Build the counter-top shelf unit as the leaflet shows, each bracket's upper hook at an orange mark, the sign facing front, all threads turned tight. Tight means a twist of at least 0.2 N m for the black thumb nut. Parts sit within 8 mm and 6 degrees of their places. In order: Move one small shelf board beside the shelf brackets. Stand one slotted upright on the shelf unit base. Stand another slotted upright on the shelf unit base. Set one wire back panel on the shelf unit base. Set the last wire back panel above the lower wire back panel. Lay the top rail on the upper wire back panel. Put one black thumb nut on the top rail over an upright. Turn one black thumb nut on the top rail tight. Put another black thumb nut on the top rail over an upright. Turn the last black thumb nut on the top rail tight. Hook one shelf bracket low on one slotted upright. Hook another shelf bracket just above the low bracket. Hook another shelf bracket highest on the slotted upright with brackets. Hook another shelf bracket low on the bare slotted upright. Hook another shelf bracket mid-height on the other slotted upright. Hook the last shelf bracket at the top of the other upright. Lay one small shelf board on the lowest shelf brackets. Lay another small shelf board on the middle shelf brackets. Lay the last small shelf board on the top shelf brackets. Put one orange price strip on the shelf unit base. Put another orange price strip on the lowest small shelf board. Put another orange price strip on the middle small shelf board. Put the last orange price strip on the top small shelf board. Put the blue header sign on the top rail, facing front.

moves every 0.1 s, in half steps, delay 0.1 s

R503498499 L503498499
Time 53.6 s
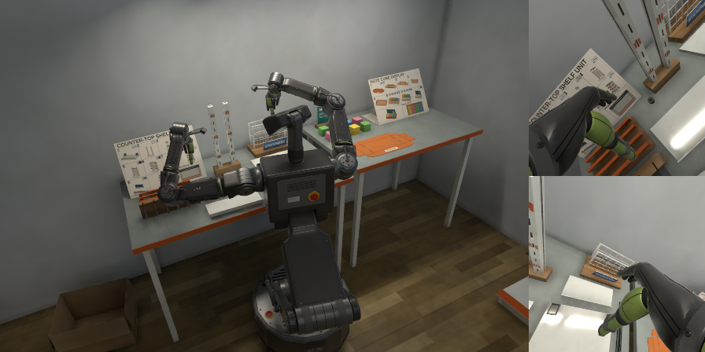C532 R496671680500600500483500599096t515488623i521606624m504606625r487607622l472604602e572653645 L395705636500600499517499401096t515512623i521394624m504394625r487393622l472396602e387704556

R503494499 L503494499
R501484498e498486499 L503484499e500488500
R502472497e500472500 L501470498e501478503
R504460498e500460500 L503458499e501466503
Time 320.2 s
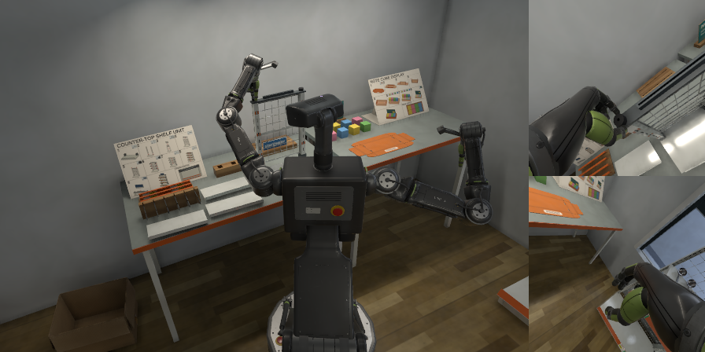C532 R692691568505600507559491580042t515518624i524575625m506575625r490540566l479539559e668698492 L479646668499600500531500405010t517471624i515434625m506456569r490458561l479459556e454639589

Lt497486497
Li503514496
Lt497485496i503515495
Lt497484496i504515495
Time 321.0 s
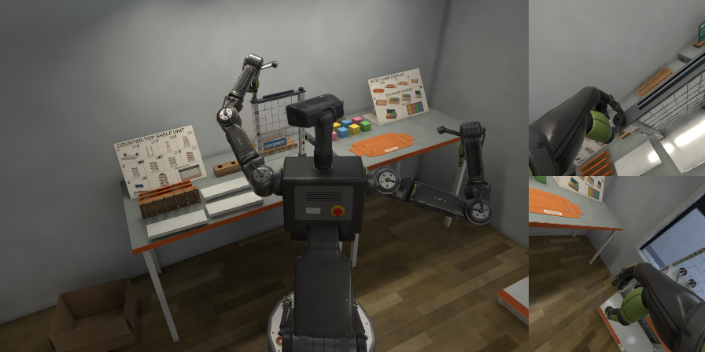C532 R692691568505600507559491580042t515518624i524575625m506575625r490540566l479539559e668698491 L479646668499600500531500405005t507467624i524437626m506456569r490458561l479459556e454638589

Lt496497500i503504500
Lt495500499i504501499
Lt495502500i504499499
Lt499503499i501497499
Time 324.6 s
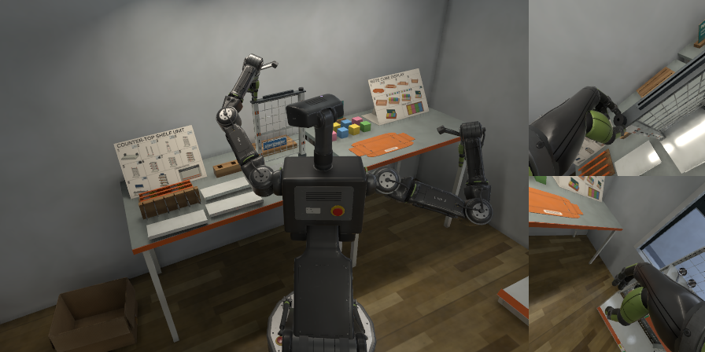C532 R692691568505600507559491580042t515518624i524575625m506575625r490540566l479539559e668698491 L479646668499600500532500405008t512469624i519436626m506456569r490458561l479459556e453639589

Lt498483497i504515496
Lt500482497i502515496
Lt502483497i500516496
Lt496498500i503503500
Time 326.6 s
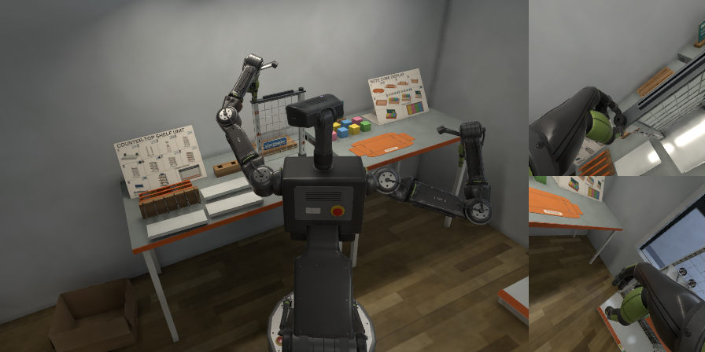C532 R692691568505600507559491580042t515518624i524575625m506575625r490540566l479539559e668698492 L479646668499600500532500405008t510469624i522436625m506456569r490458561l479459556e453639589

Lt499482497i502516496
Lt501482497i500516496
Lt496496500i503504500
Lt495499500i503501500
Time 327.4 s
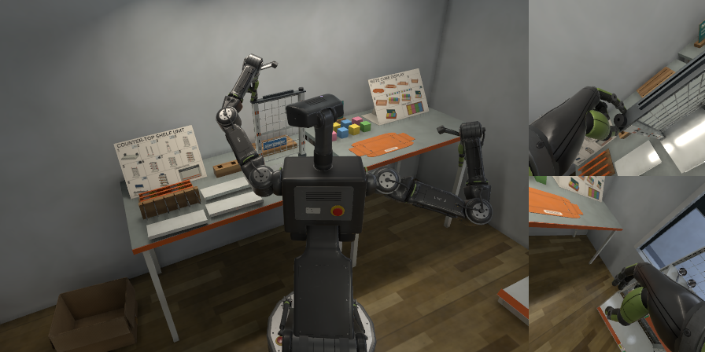C532 R692691568505600507559491580042t515518624i524575625m506575625r490540566l479539559e668698492 L479646668499600500532500405007t501468624i530437625m506456569r490458561l479459556e453639589

Lt516507500i485494500
Lt512502500i488498500
Lt507495499i495506499
Lt502488498i500513498
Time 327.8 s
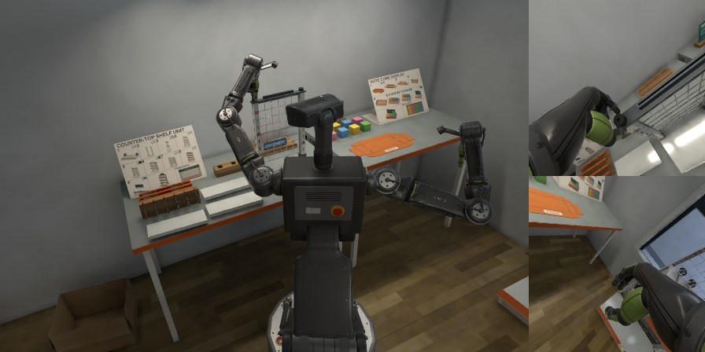C532 R692691568505600507559491580042t515518624i524575625m506575625r490540566l479539559e668698492 L479646668499600500532500405013t516472624i515432626m506456569r490458561l479459556e453639589

Lt501485497i502516497
Lt498486497i502514497
Lt497487496i503514496
Lt496486496
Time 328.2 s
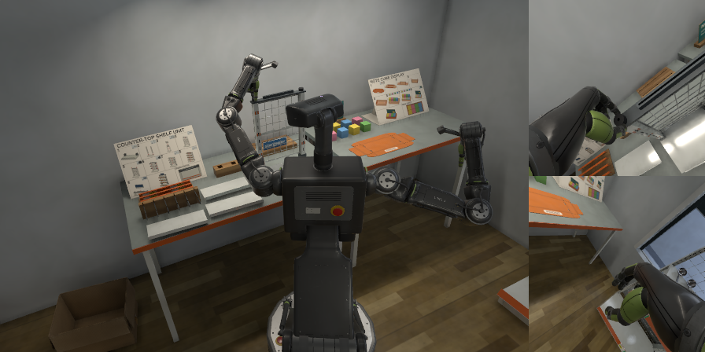C532 R692691568505600507559491580042t515518624i524575625m506575625r490540566l479539559e668698492 L479646668499600500532500405009t515470624i516435626m506456569r490458561l479459556e453639589

Lt497485496i504515495
Lt497484496i504515495
Lt498483497i504515496
Li503515496
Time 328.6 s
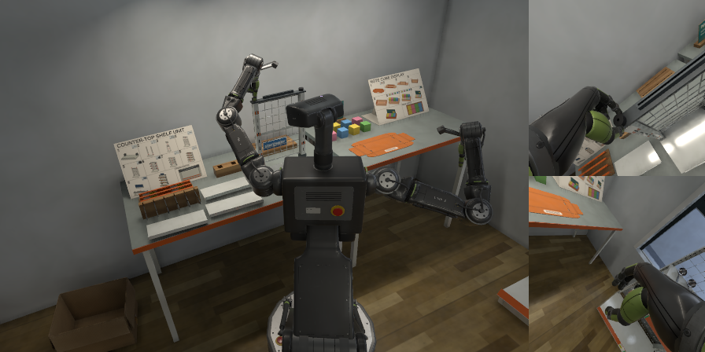C532 R692691568505600507559491580042t515518624i524575625m506575625r490540566l479539559e668698491 L479646668499600500531500405006t507467624i523437626m506456569r490458561l479459556e453639589

Lt501483497i501516496
hold
Lt496499500i503502500
Lt495502500i504499499
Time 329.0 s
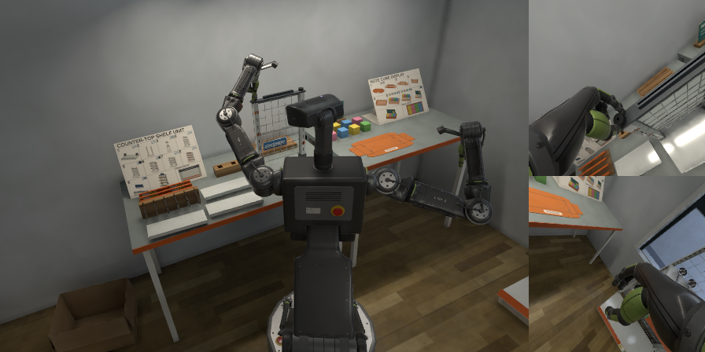C532 R692691568505600507559491580042t515518624i524575625m506575625r490540566l479539559e668698492 L479646668499600500532500405002t502465624i529440626m506456569r490458561l479459556e453639589

Lt496503500i503498499
Lt502505500i499494500
Lt509508500i492492500
Lt515508500i486493500
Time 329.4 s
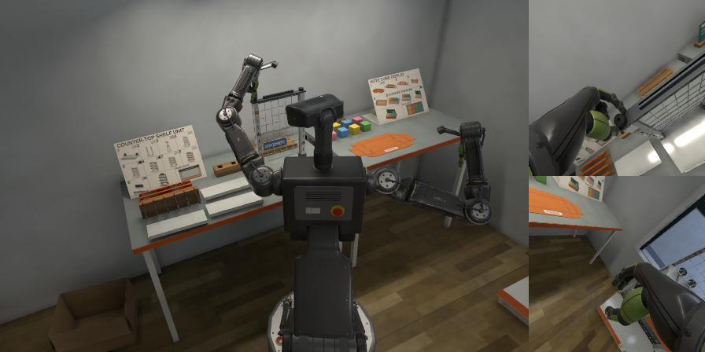C532 R692691568505600507559491580042t515518624i524575625m506575625r490540566l479539559e668698492 L479646668499600500532500405011t505471624i526434625m506456569r490458561l479459556e453639589

Lt514505500i486496500
Lt509498499i492502499
Lt504490498i498510498
Lt502485497i502516497
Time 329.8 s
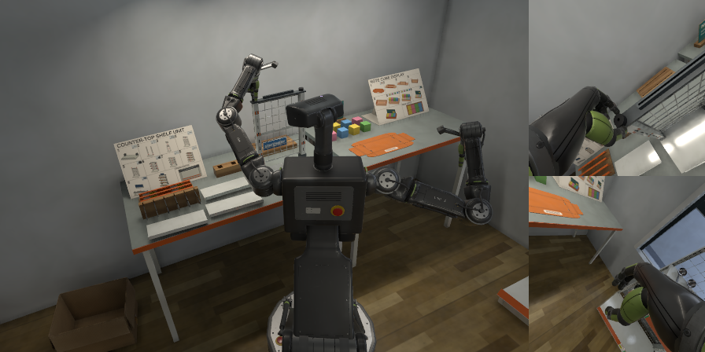C532 R692691568505600507559491580042t515518624i524575625m506575625r490540566l479539559e668698492 L479646668499600500532500405011t516471624i515434625m506456569r490458561l479459556e453639589

Lt498486497i502515497
Lt497487497
Li503513496
Lt497486496i504514496
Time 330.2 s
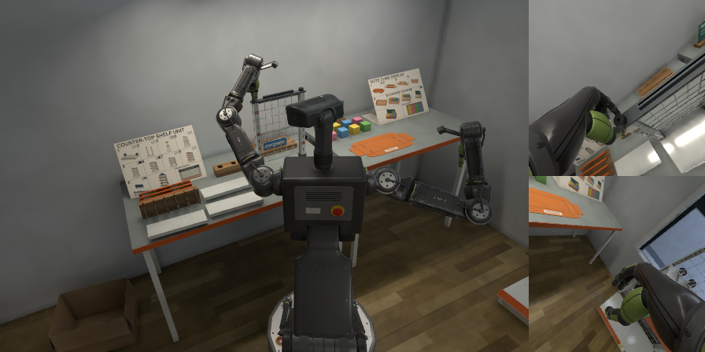C532 R692691568505600507559491580042t515518624i524575625m506575625r490540566l479539559e668698491 L479646668499600500532500405009t514470624i516436625m506456569r490458561l479459556e453639589

Lt497485497i505514496
Lt497484497i504515496
Lt498483497i504515496
Lt499483497i502516496
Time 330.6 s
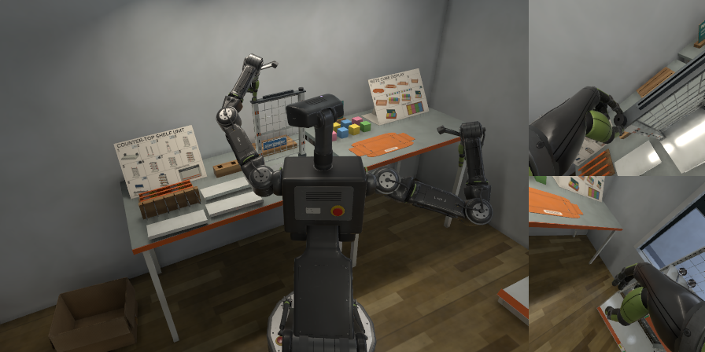C532 R692691568505600507559491580042t515518624i524575625m506575625r490540566l479539559e668698492 L479646668499600500532500405005t507467624i525438626m506456569r490458561l479459556e453639589

Lt501483497
Lt496497500i502503500
Lt495500500i503500500
Lt495502499i504499499
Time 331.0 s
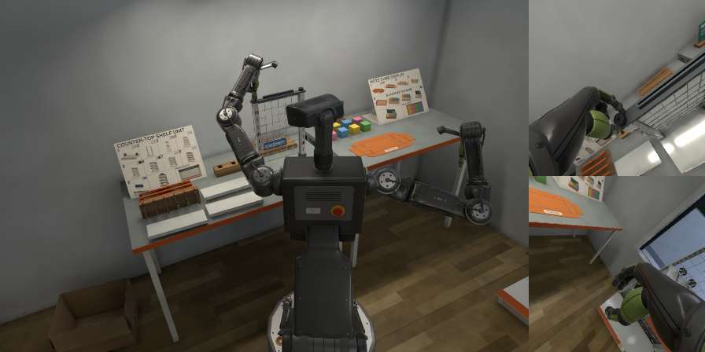C532 R692691568505600507559491580042t515518624i524575625m506575625r490540566l479539559e668698492 L479646668499600500532500405002t500465625i529440626m506456569r490458561l479459556e453639589

Lt499504499i501496499
Lt506507500i495493500
Lt514508500i488492500
Lt516506500i485494500
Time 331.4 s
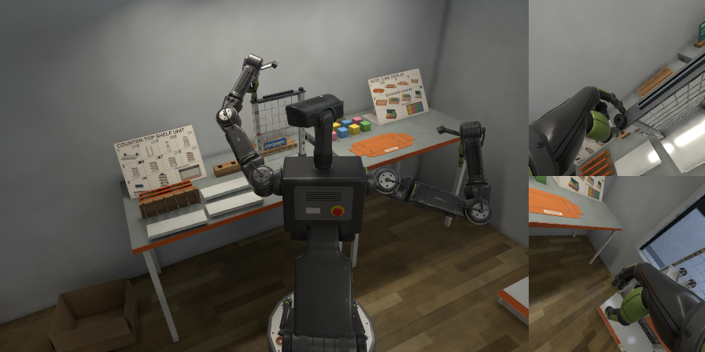C532 R692691568505600507559491580042t515518624i524575625m506575625r490540566l479539559e668698492 L479646668499600500532500405013t509472624i522432625m506456569r490458561l479459556e453639589

Lt512501500i490500500
Lt506494499i496507499
Lt502487497i501514497
Lt501485497i502516497
